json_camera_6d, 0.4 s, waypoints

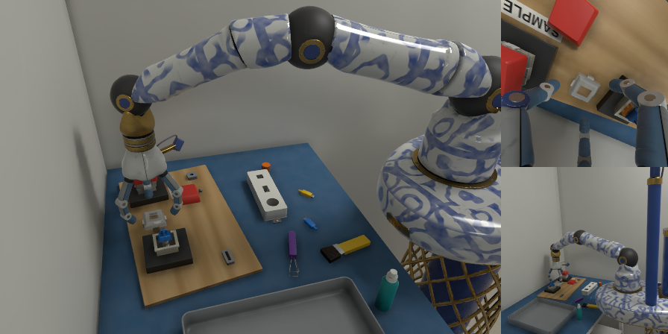R -213 84 824, 0 85 53, 33 50 -80, 83, tips 0 -50 147, 43 25 147, -43 25 147. Base. Camera 601, 1 -82 -57
{"arm": {"position": [-0.213, 0.084, 0.824], "rotation": [0.944, -0.177, 0.277, 0.329, 0.502, -0.800], "gripper": 0.083, "thumb": [0.000, -0.050, 0.147], "index": [0.043, 0.025, 0.147], "middle": [-0.043, 0.025, 0.147]}, "base": [0.000, 0.000, 0.000]}

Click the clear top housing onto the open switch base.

{"arm": {"position": [-0.213, 0.093, 0.830], "rotation": [0.944, -0.174, 0.278, 0.329, 0.495, -0.805], "gripper": 0.074, "thumb": [0.000, -0.045, 0.147], "index": [0.038, 0.023, 0.147], "middle": [-0.039, 0.023, 0.147]}, "base": [0.000, 0.000, 0.000]}
